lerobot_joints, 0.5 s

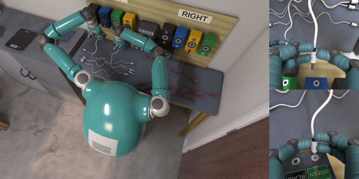R joints 126 13 -75 66 91 -81 -8, 500 203 967, 19 17 -97, 0 98 17, 5, tips 0 -13 129, 12 7 131, -12 11 131. L joints 131 99 -74 116 112 -99 -43, 425 315 1103, 19 -1 -98, 3 100 0, 5, tips 0 12 129, 12 -8 130, -12 -12 131. Torso joints 408. Base. Camera -293 -224 1978, 43 16 -89, 36 -93 1
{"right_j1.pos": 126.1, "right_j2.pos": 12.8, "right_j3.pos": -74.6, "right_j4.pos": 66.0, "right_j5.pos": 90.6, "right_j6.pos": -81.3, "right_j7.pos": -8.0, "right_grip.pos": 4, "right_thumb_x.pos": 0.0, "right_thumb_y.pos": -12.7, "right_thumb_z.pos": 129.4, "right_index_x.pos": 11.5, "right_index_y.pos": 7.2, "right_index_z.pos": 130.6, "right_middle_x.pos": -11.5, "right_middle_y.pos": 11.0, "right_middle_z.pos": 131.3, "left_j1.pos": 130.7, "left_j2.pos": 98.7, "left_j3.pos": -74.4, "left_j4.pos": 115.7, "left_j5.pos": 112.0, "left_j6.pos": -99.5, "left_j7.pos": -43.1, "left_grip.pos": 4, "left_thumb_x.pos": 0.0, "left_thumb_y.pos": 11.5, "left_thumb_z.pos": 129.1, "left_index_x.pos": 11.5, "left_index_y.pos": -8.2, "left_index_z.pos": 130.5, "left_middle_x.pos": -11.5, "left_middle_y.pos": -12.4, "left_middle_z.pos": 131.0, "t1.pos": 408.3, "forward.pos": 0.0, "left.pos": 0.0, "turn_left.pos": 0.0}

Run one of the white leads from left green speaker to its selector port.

{"right_j1.pos": 126.1, "right_j2.pos": 12.4, "right_j3.pos": -74.6, "right_j4.pos": 64.3, "right_j5.pos": 90.5, "right_j6.pos": -81.2, "right_j7.pos": -9.2, "right_grip.pos": 0, "right_thumb_x.pos": 0.0, "right_thumb_y.pos": -2.9, "right_thumb_z.pos": 123.9, "right_index_x.pos": 11.5, "right_index_y.pos": -1.2, "right_index_z.pos": 125.9, "right_middle_x.pos": -11.5, "right_middle_y.pos": 2.0, "right_middle_z.pos": 126.6, "left_j1.pos": 130.7, "left_j2.pos": 98.7, "left_j3.pos": -74.4, "left_j4.pos": 115.7, "left_j5.pos": 112.0, "left_j6.pos": -99.4, "left_j7.pos": -43.1, "left_grip.pos": 0, "left_thumb_x.pos": 0.0, "left_thumb_y.pos": 1.5, "left_thumb_z.pos": 123.0, "left_index_x.pos": 11.5, "left_index_y.pos": -0.1, "left_index_z.pos": 125.4, "left_middle_x.pos": -11.5, "left_middle_y.pos": -3.4, "left_middle_z.pos": 125.9, "t1.pos": 408.4, "forward.pos": 0.0, "left.pos": 0.1, "turn_left.pos": 0.0}
